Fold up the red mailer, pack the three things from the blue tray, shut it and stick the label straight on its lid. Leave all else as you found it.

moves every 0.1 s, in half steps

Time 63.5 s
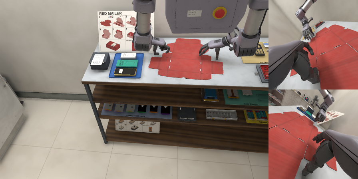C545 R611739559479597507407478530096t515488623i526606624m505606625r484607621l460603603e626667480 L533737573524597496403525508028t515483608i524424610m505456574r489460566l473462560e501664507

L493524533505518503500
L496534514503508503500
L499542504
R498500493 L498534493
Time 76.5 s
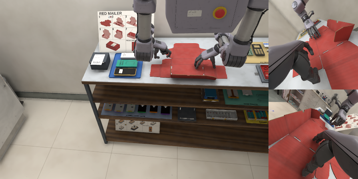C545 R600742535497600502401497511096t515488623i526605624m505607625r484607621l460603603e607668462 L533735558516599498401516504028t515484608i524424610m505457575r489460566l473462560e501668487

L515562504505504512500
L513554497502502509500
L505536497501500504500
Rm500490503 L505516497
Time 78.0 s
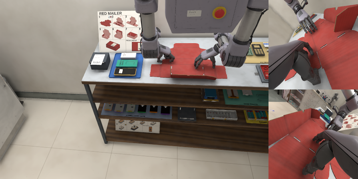C545 R600742535498600502401498510096t515491623i526605624m505605625r484607621l460603603e607668462 L538746559509600500401509506031t516486609i524424610m505457575r489460566l473462560e510668491

Rm500494504 L512504493t499493499
L510500494497500495500
Rm500495503 L510496494498500493500t500492499
L512488495498500491500
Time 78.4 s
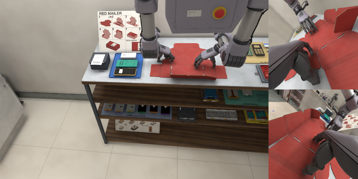C545 R600742535498600502401497511096t515490623i526605624m505605625r484607621l460603603e607668462 L538745559511599500401511506031t515486610i524424610m505457575r489460566l473462560e509668491

L514480495499500489500t501491498
Rt501503501m500496503 L516472496499500487500
L520466495498500485500t501490497
L527462493498500483500t501489497
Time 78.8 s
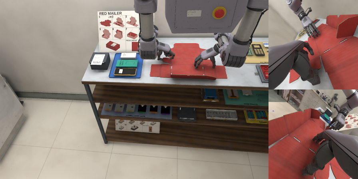C545 R600742535497600502401497511096t515490623i526605624m505605625r484607621l460603603e607668462 L539739559518598499402518506031t515486609i524424610m505457575r489460566l473462560e507668489

Rm500497503 L535460493497500479500
Rt500503500 L544462491497498472500t501489497
Rm500498503 L553468489496500468500
Rt500503501 L564480486496500468500
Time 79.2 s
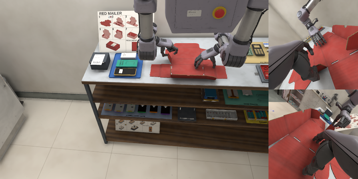C545 R600742535498600502401497511096t515491622i526605624m505606626r484607621l460603603e607668462 L548730558535594498407535506021t516476606i524424610m505457575r489460566l473462560e505668487

Rt501503501m500498503 L566494486497500472500t500496500
L559508489499500481500t499502502
L556520490499500487500t499504502
L550534491t499506502
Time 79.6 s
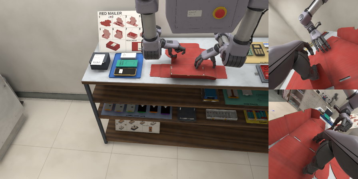C545 R601742535498600502401498511096t515492623i526605624m505607626r484607621l460603603e607668462 L561732556546589497411546506021t516477607i524424610m505457575r489460566l473462560e511668489

Rm500496502 L539544492t500506501
L526544495501500498500t500506501
L516540496t500505501
L505524497
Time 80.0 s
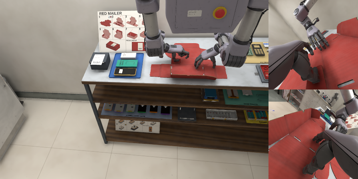C545 R601742535498600502401498511096t515492623i526605624m505607625r484607621l460603603e606668462 L567740555547588497412547506028t516483608i524424610m505457575r489460566l473462560e515667493

L495504497
L472474497499500502500t499502500
L445442496499500504500t500503500i500499500
Rm500495502 L427434481499502504500t500505503i500496504
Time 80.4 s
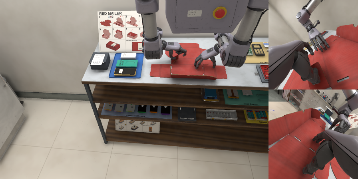C545 R601742535498600502401498511096t515492623i526605624m505607625r484607621l460603603e606668462 L560733555545589497411545505030t515485608i524423610m505457575r489460566l473462560e512668489

L427440462499504504500t500506508i500492509
Rm500495503 L440446447499504502500t500509513i501491512
Rm500495503 L465452443501506498500t500508512i501491511
L502462445500506494500t500510507i501491506
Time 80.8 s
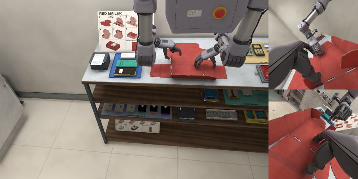C545 R600742535499600501401498511096t515491623i526605624m505607625r484607621l460603603e606668462 L550722544544590496411544509047t515496623i524411624m505457575r489460566l473462560e502669476

L534470449498504493500t500510503i501490503
Rm500495504 L552476452498502493500
Rt502501501 L556478451498504491500i500497500
L551486456498504491500
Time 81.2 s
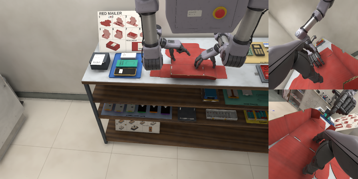C545 R601742535498600502401498511096t515492623i526605624m505607625r484607621l460603603e606668462 L561717534549587495414549510060t515504624i525403626m505457575r489460566l473462560e511668466

L545496464498502493500
Rt502500500 L529516475
L514532485
L502544492500502500500
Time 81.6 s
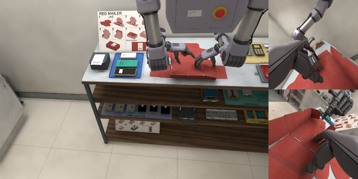C545 R601742535498600502401498510096t516492624i526605624m505607625r484607621l460603603e606668462 L567721530551586493415551510060t515504624i525403626m505457575r489460566l473462560e517666463

Rm500494503 L499550498
Rt501500500 L498554499
L496552499
L496550499
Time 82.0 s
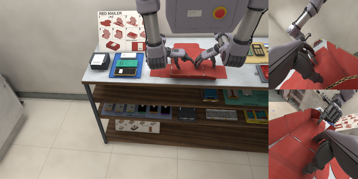C545 R600742535498600502401498510096t516492623i526605624m505607625r484607621l460603603e607668462 L567732530551586493415552511060t515504624i525403626m505457575r489460566l473462560e516667468

L498544499
L499534498
R500520492 L497526497t500501500
R503488490
